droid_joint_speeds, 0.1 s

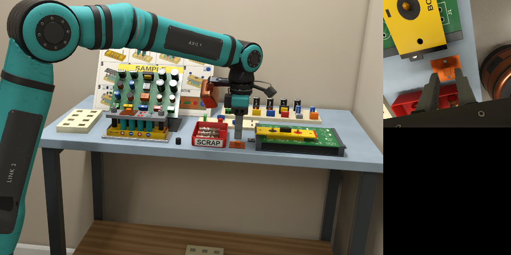R joints 49 13 91 0 75 -137, 542 -547 888, 0 0 -100, -100 2 0, 26. Camera -696 -525 1312, 94 9 -32, 10 -99 3

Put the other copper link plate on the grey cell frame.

[0.00, 0.02, 0.07, 0.00, -0.09, 0.00, 0.77]
